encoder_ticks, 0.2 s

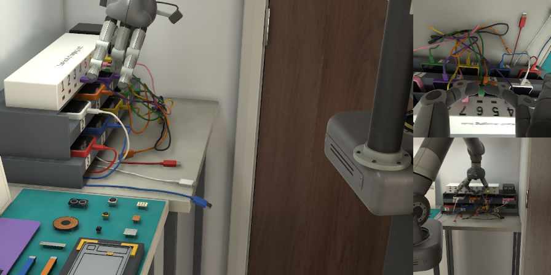R joints -38 30 28 88 -28 62 -117, 375 556 1007, 1 21 -98, -97 22 4, 8, tips 0 -17 159, 30 125 157, 0 14 160, -30 126 156. Torso joints 708. Base. Camera -944 607 1415, 90 -17 -39, -17 -99 4
1620,2395,2369,3054,1733,2758,717,8,0,-17,159,30,125,157,0,14,160,-30,126,156,708,0,0,2048

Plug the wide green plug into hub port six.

1618,2399,2368,3046,1731,2763,716,0,0,-3,150,30,126,156,0,-8,146,-30,125,157,708,0,0,2048
